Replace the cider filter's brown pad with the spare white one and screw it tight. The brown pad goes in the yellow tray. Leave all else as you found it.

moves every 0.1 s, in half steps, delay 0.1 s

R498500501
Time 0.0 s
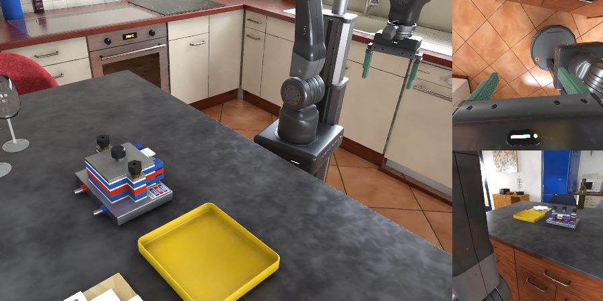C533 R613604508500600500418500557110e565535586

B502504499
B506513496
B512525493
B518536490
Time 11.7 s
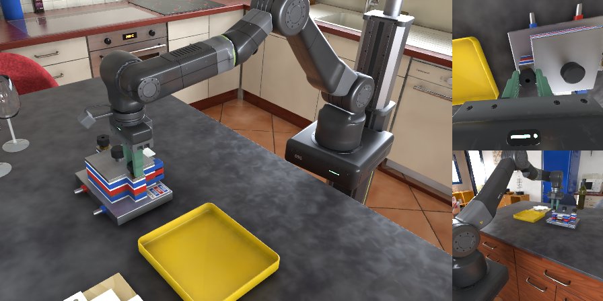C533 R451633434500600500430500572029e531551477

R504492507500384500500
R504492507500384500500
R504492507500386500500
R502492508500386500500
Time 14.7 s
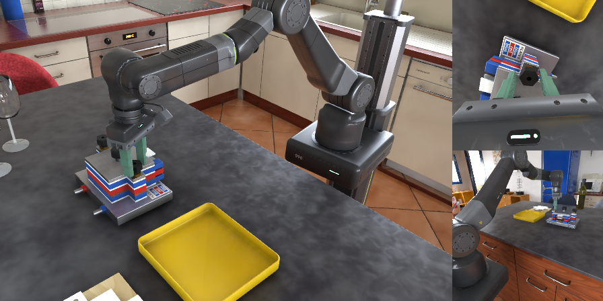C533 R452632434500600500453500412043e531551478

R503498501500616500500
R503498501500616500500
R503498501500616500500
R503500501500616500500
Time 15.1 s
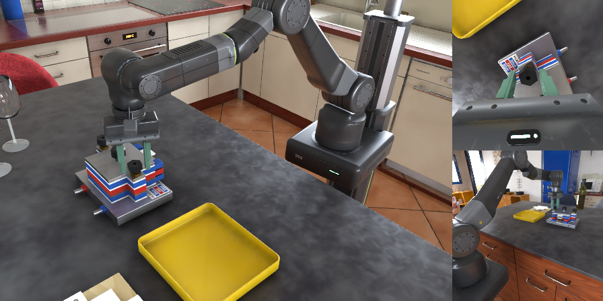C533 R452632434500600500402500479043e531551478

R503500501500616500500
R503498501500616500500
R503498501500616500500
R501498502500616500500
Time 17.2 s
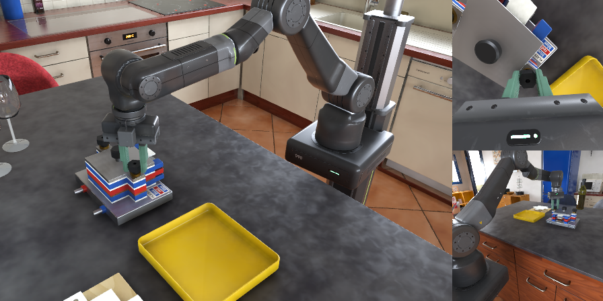C533 R452633434500600500600500494029e531551478

R503496501500400500500
R503496501500386500500
R505496502500384500500
R505496502500384500500
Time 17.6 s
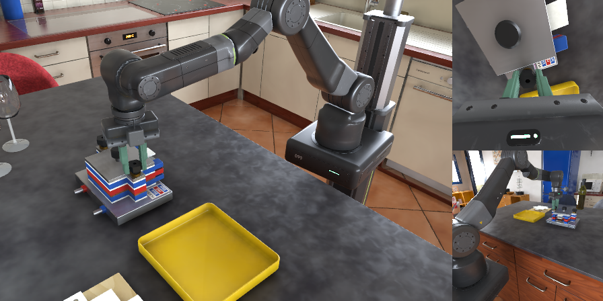C533 R451633434500600500584500555029e531551478

R506496503500384500500
R506496503500382500500
R507496505500382500500
R507496505500384500500
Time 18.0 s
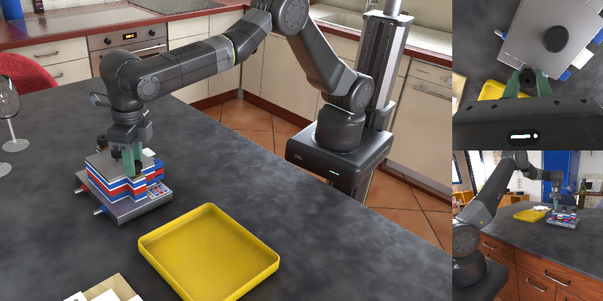C533 R451633434500600500512500599029e530551477

R507496505500384500500
R508494507500382500500
R507494508500382500500
R507494508500384500500
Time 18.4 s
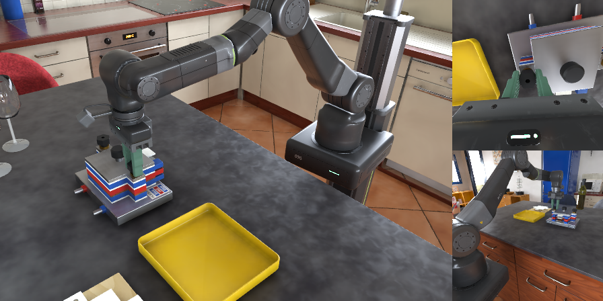C533 R451633433500600500431500573029e531551477

R505494509500384500500
R505494509500384500500
R503494510500384500500
R503494510500384500500
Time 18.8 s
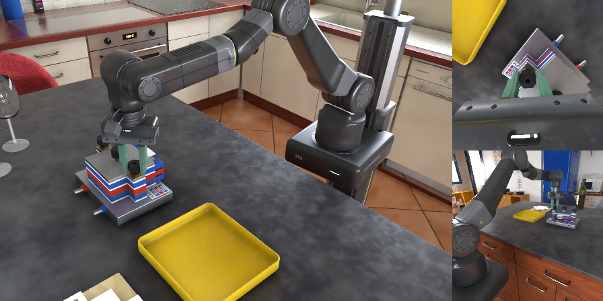C533 R452633433500600500400500494029e531551477

R503494510500384500500
R500494509500384500500
R500492509500384500500
R500492509500384500500
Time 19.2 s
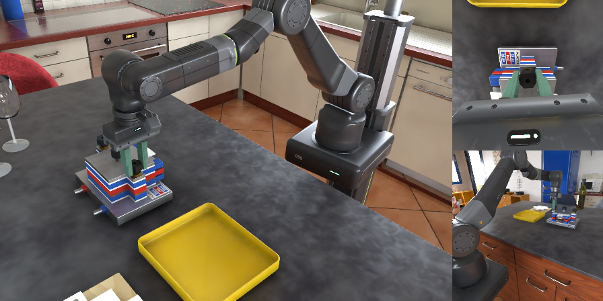C533 R452633433500600500440500420029e531551477

R499492507500384500500
R499492507500384500500
R498492505500402500500
R498492505500446500500
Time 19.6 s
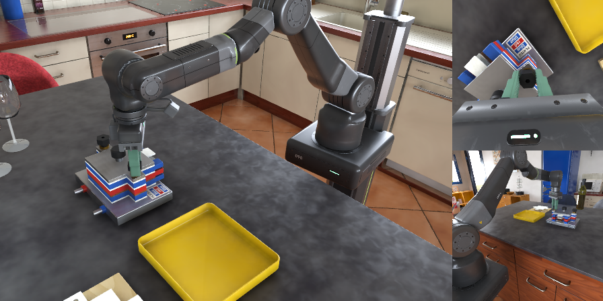C533 R452633434500600500523500403029e531550478

hold
R497492504500498500500
hold
hold
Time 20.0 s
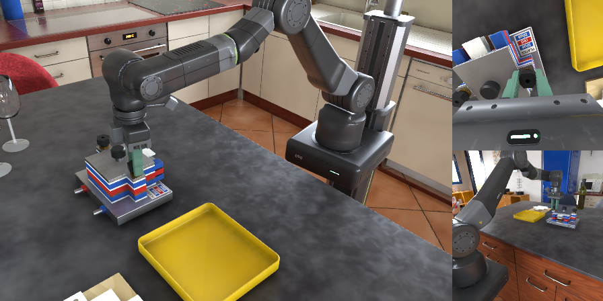C533 R452633434500600500546500411029e531550478

R501498502500500500500
hold
hold
hold
R503498501500500500500
hold
hold
hold
R503498501500500500514
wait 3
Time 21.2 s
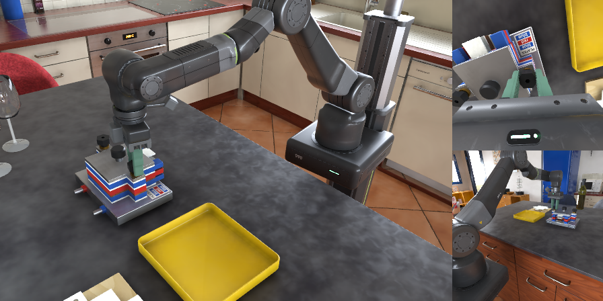C533 R452633434500600500546500411029e531550477

R501498502500506500500
R499496503500546500500
R499494503500590500500
R501494502500612500500
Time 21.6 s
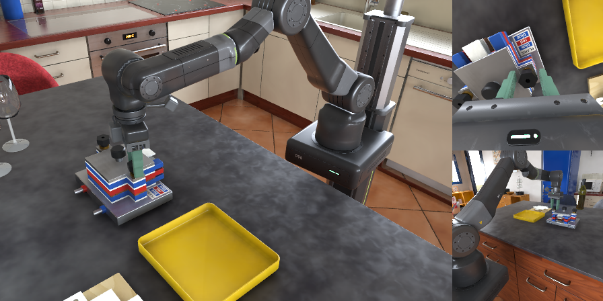C533 R452633434500600500533500406043e531551477

R501496502500616500500
R501498502500616500500
R503500501501616502500
R503498501501616502500
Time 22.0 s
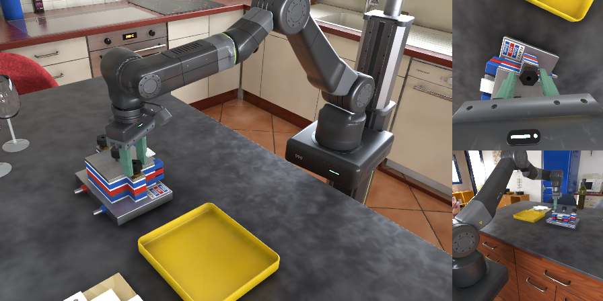C533 R452632434500600500451500413043e531551478

R503498501500616500500
R503498501500616500500
R503500501500616500500
R503498501500616500500
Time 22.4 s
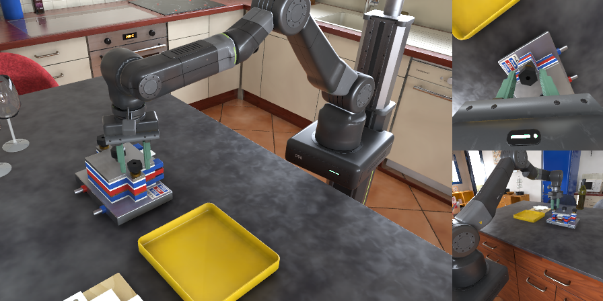C533 R452632434500600501402500482043e531551477

R501498502500616500500
R503498501500616500500
R503498501498616501500
R503498501498616501500
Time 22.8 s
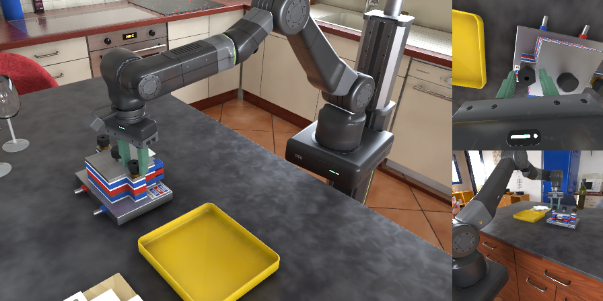C533 R452632434501600500423500563043e531551477

R503498501500618500500
R503500501500618500500
R503500501500616500500
R503498501500616500500
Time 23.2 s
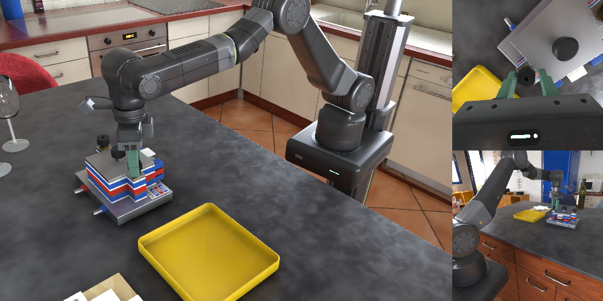C533 R452632434500600500499500600043e531551478

R503498501500616500500
R503498501500616500500
R501498502498616501500
R501500502498616501500
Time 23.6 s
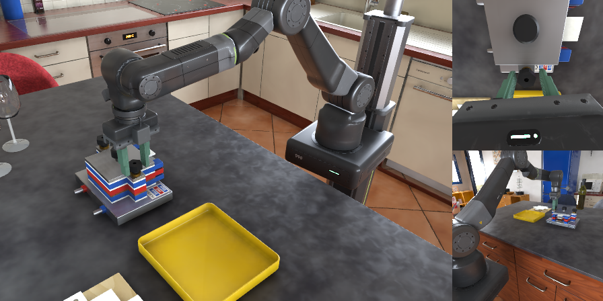C533 R452632434500600500576500565043e531551477

R503500501500610500460
R503498501500572500460
R503498501500528500460
hold
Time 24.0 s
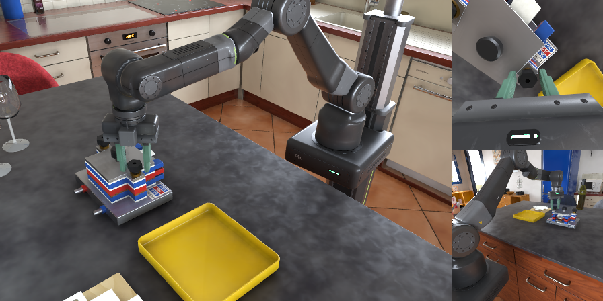C533 R452633434500600500600500497043e531551478

R503498501500500500471
hold
R503498501500494500500
R503498501500456500500
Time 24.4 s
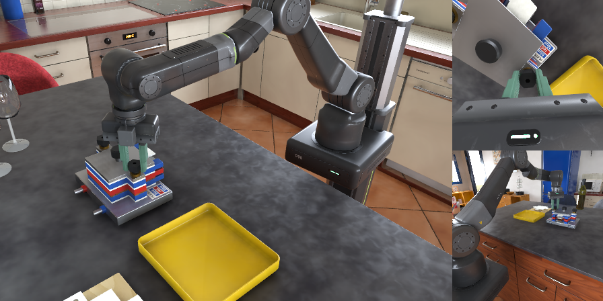C533 R452633434500600500600500495029e531550478

R503498501500412500500
R503498501500388500500
R505498502500384500500
R505498502500384500500
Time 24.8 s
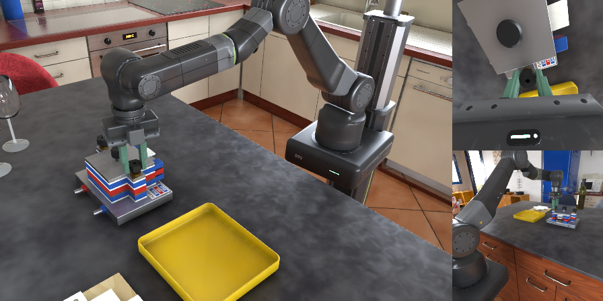C533 R451633434500600500582500557029e531551478

R505498502500384500500
R506496503500382500500
R506496503500382500500
R507496505500384500500
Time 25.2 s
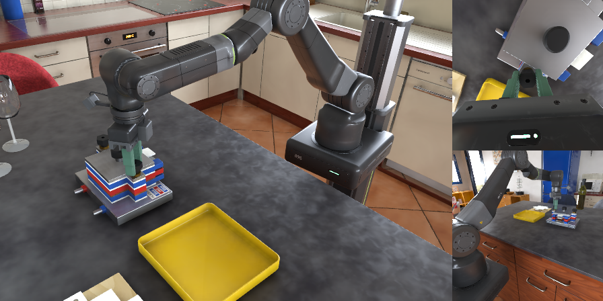C533 R451632434500600500509500600029e530551477

R507496505500384500500
R508496507500384500500
R508496507500384500500
R507496508500384500500
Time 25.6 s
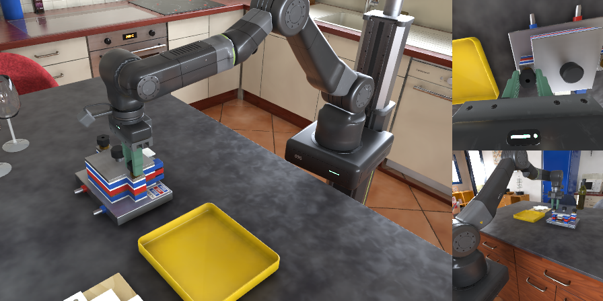C533 R451632433500600500430500571029e531551477

R507496508500382500500
R505496509500382500500
R505496509500384500500
R503494510500384500500
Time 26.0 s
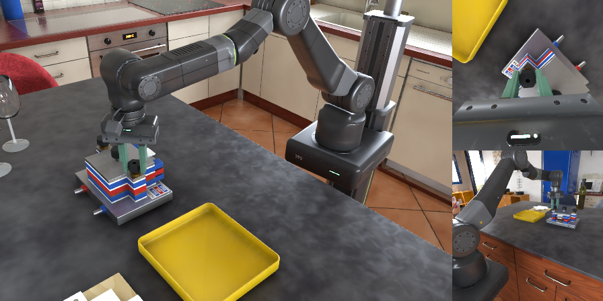C533 R452632433500600500400500492029e531551477

R503494510500384500500
R503494510500384500500
R500494509500384500500
R500494509500384500500
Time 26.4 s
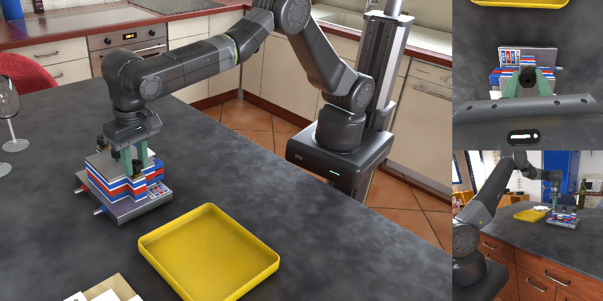C533 R452632434500600500442500418029e531550477

R499494507500384500500
R499494507500384500500
R498494505500388500500
R498494505500428500500
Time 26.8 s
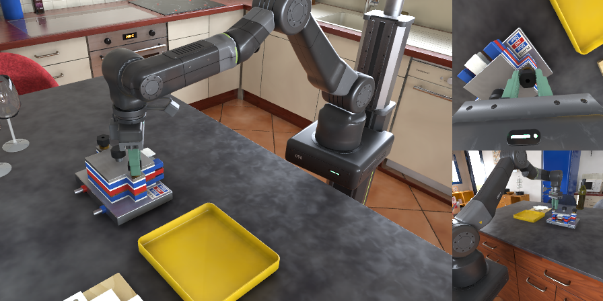C533 R452632434500600500525500403029e531550478

R498494505500472500500
hold
hold
R501498502500500500500
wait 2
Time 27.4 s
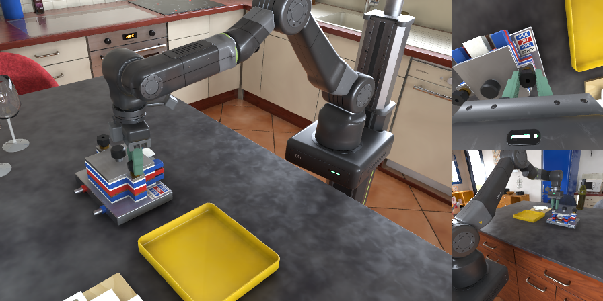C533 R452632434500600500546500411029e531550478

hold
R503498501500500500500
hold
hold
hold
hold
R503498501500500500514
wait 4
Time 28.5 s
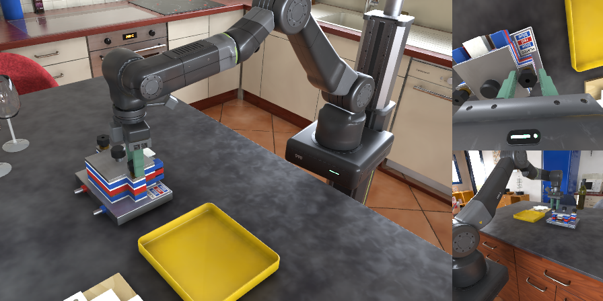C533 R452632434500600500546500411043e531550477

hold
R501498502500528500500
R499496503500576500500
R499494503500606500500
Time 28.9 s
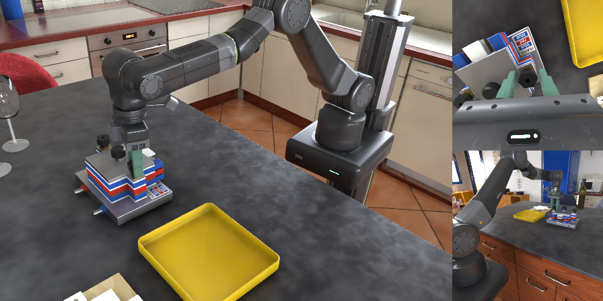C533 R452632434500600500532500405043e531550477

R501496502500614500500
R501498502500616500500
R501498502500616500500
R503498501500616500500
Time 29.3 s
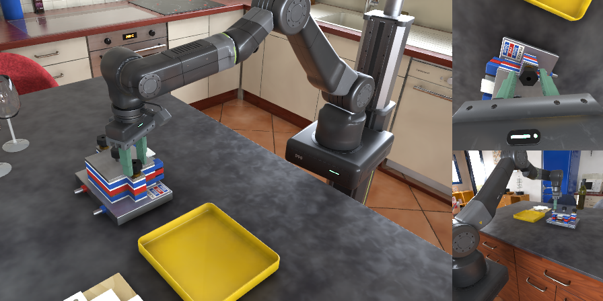C533 R452632434500600500449500414043e531551478

R503498501500616500500
R503498501500616500500
R503498501500618500500
R503498501500618500500
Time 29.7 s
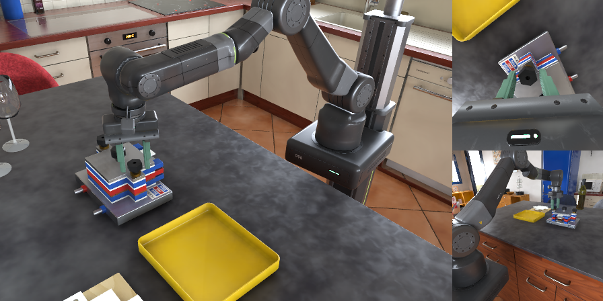C533 R452632434500600500401500483043e531551478

R503498501500616500500
R503500501500616500500
R503500501500616500500
R503498501500616500500
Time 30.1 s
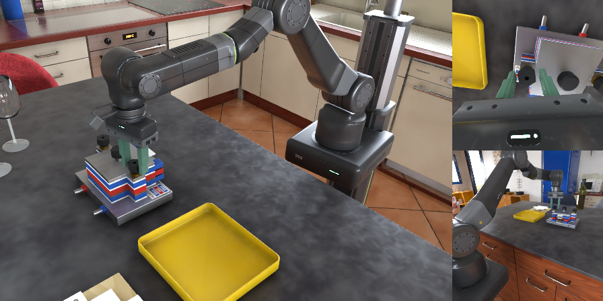C533 R452632434500600500424500565043e531550478

R503498501500616500500
R503498501500616500500
R503500501500616500500
R503500501500616500500
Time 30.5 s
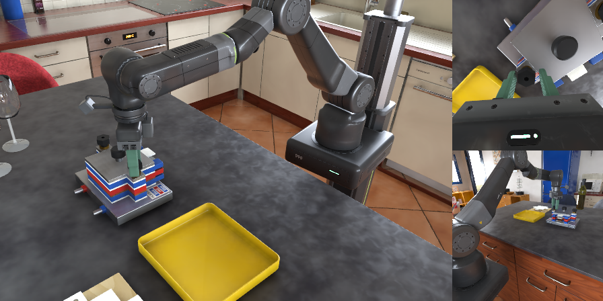C533 R452632434500600500501500600043e531550478

R501498502500616500500
R501498502500616500500
R503498501498616501500
R503498501498616501500
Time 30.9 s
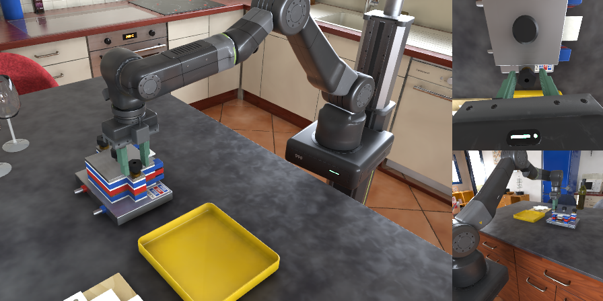C533 R452632434500600500577500564043e531551477

R503498501500616500500
R503500501500592500460
R503500501500544500460
R503496501500510500460
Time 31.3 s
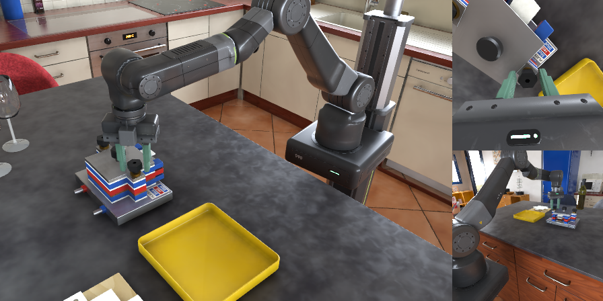C533 R452632434500600500600500496043e531550478

R501498502500500500466
hold
hold
R503498501500474500500
R503498501500428500500
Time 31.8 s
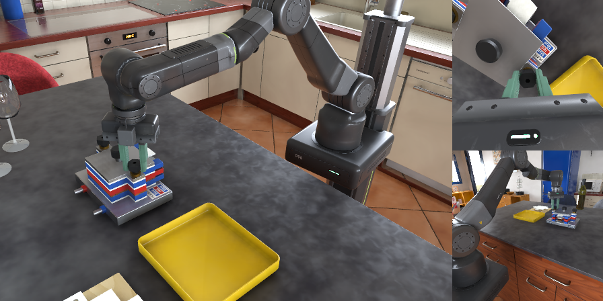C533 R452632434500600500600500497029e531551478

R503496501500396500500
R504496503500386500500
R505496502500384500500
R505496502500382500500
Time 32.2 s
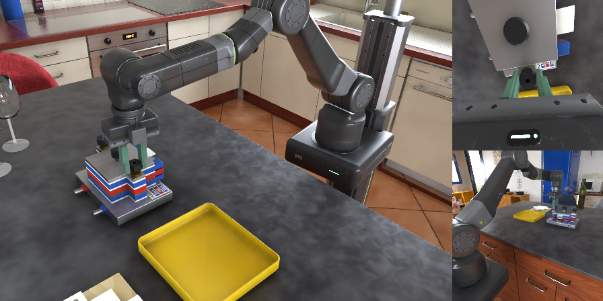C533 R451632434500600500575500567029e531551478

R506496503500382500500
R506496503500384500500
R507496505500384500500
R507496505500384500500
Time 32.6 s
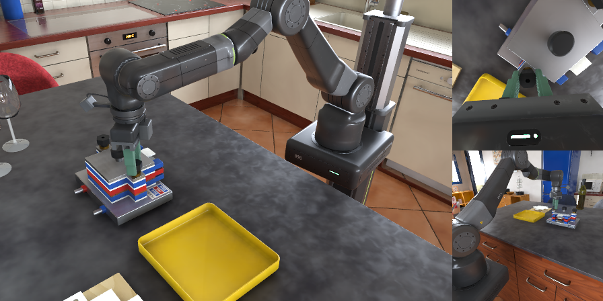C533 R451632434500600500497500600029e531551477

R507496505500384500500
R508494507500382500500
R507494508500382500500
R507494508500384500500
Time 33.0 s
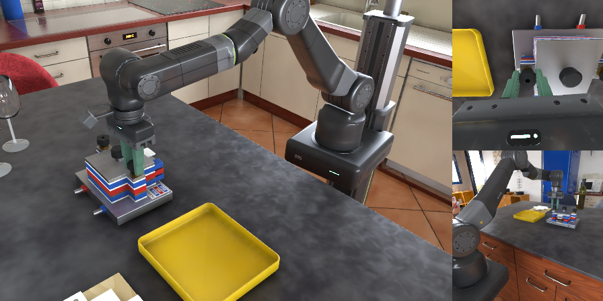C533 R451632433500600500421500561029e531551477

R505494509500384500500
R505494509500384500500
R505494509500384500500
R503494510501384502500
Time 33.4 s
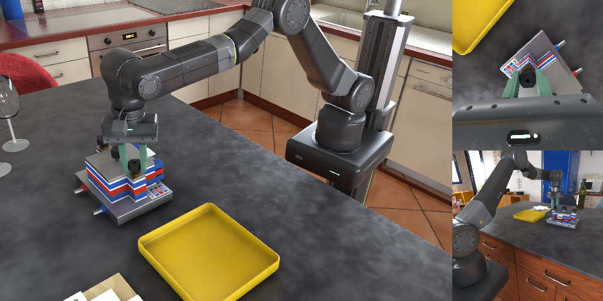C533 R452632433500600500402500479029e531550477

R503494510501384502500
R500494509501384502500
R500494509501384502500
R499492507501384502500
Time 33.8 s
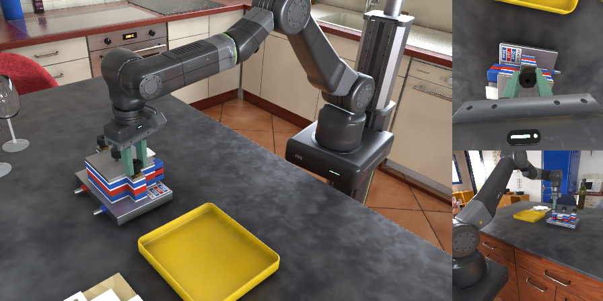C533 R452632434500600500453500412029e531550477

R499492507501384502500
R499492507501384502500
R498492505501410502500
R498492505500456500500
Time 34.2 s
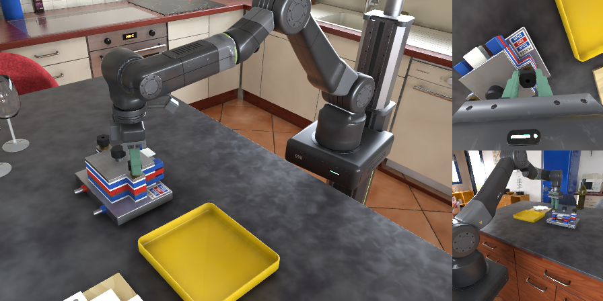C533 R452632434500600500535500406029e531550478

hold
hold
R501498502500500500500
hold
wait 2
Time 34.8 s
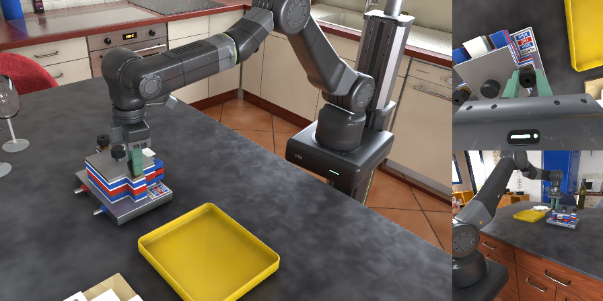C533 R452632434500600500546500411029e531551477

R503498501500500500500
hold
hold
hold
R501498502500500500514
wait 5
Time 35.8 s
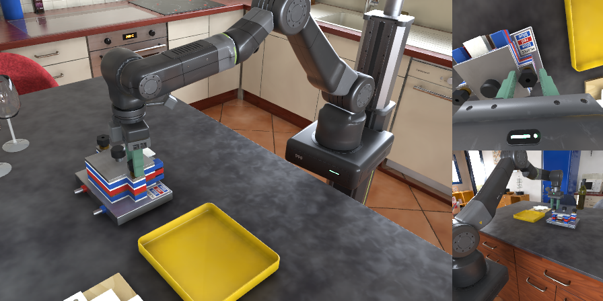C533 R452632434501600500546500411043e531551477

hold
R503496501499532503500
R501494502499580503500
R502494504500608500500
R502498504500614500500
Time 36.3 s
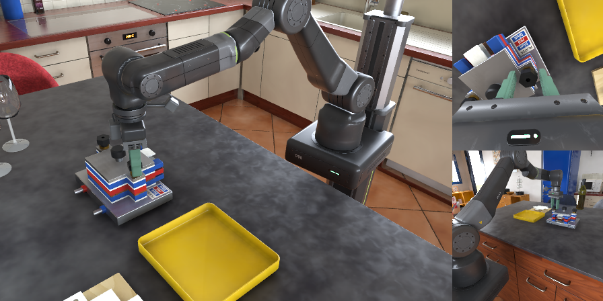C533 R452632434499600500520500402043e531550478

R501500502500616500500
R503498501500616500500
R503498501500616500500
R503498501500616500500
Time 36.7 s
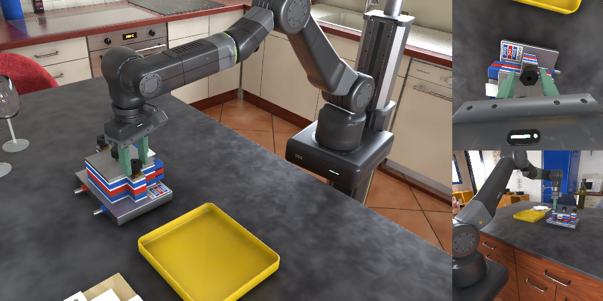C533 R452632435500600500438500421043e531550478

R503498501500616500500
R503498501500616500500
R503498501500616500500
R503500501500616500500
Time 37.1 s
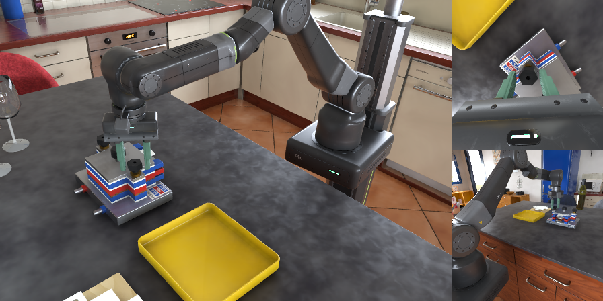C533 R452632434500600500400500496043e531550478

R501500502500618500500
R501498502500618500500
R503498501500616500500
R503498501498616501500
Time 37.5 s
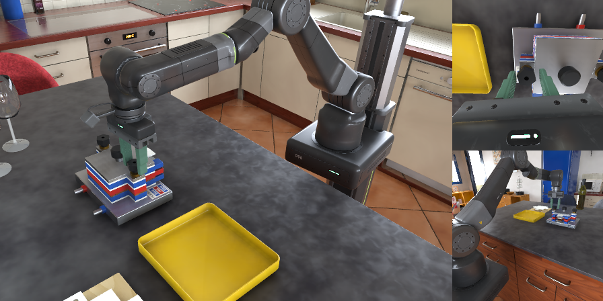C533 R452632435500600500434500575043e531551478

R503498501498616501500
R503498501500616500500
R503500501500616500500
R502500499500616500500
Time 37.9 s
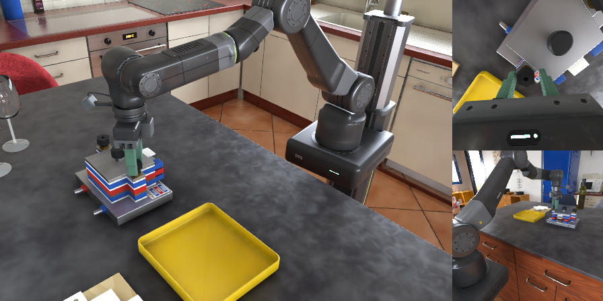C533 R452632435500600500514500599043e531550478

R503498501500616500500
R503498501500616500500
R503498501500616500500
R503498501500616500460
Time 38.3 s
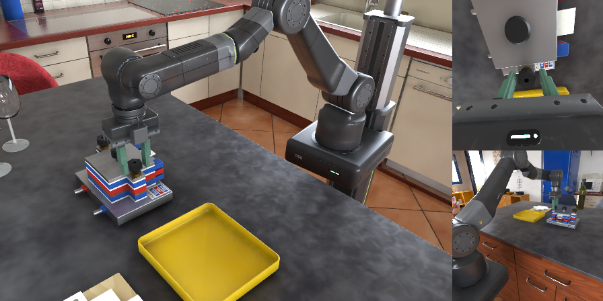C533 R452632434500600500585500553043e531550478

R501498502498586501460
R501498502498540501460
R503498501500510500464
hold
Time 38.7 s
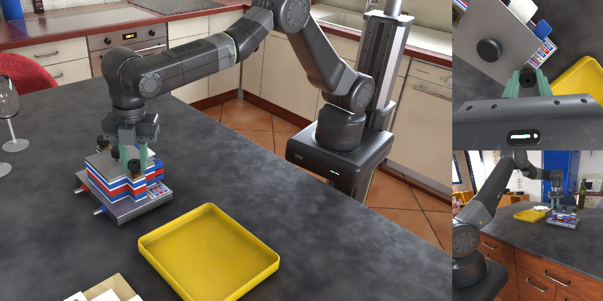C533 R452632434500600499600500495029e531550478

R503498501500468500500
R503498501500422500500
R503498501500392500500
R503498501500384500500
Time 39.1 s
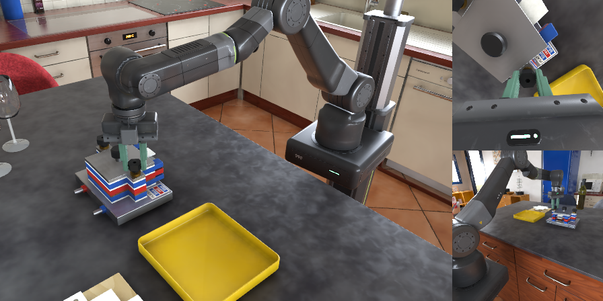C533 R451632434500600500598500521029e531550478

R505498502501384502500
R505498502501384502500
R506498503500384500500
R506496503500384500500
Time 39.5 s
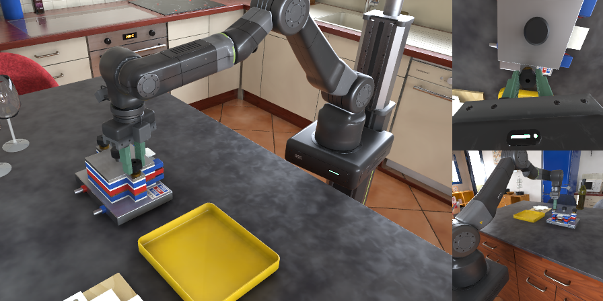C533 R451632434500600500547500588029e531551478

R507496505500384500500
R507496505500382500500
R507496505500382500500
R508496507500384500500
